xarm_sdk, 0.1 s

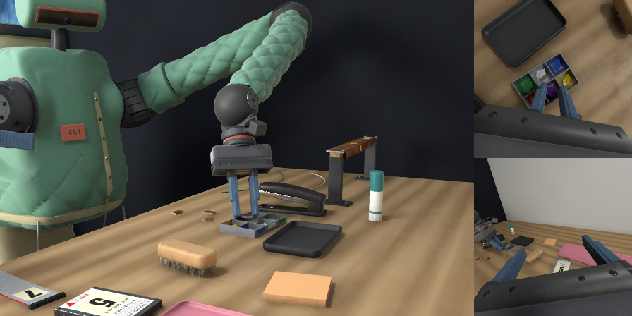R 644 -537 201, 84 53 -9, 54 -83 17, 110. L 712 -111 31, 29 -30 -91, -72 -69 0, 24. Camera 1185 -866 258, -54 83 -14, 84 54 -1
right.set_servo_cartesian([644.4, -536.6, 200.9, 117.8, -78.7, 94.7])
right.set_gripper_position(850)
left.set_servo_cartesian([712.2, -110.6, 31.4, -179.9, -24.4, -46.2])
left.set_gripper_position(185)

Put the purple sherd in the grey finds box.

right.set_servo_cartesian([644.6, -536.5, 200.8, 117.6, -78.6, 94.8])
left.set_servo_cartesian([712.6, -110.6, 31.3, -179.9, -24.4, -46.1])
left.set_gripper_position(301)
